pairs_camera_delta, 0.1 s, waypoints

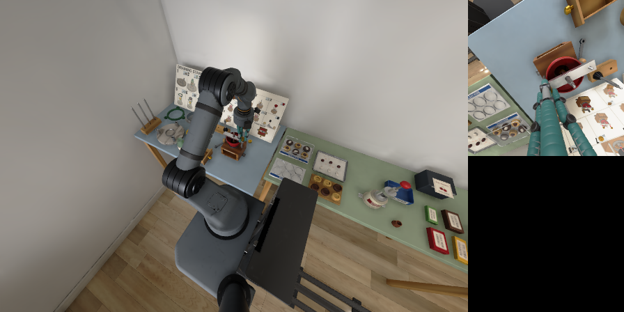R 48 -103 902, 0 56 83, -97 -19 13, 23. Camera 847, 0 -56 -83

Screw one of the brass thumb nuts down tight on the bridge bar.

rotation rx=+0.0 ry=+2.0 rz=+2.9 grip=+9
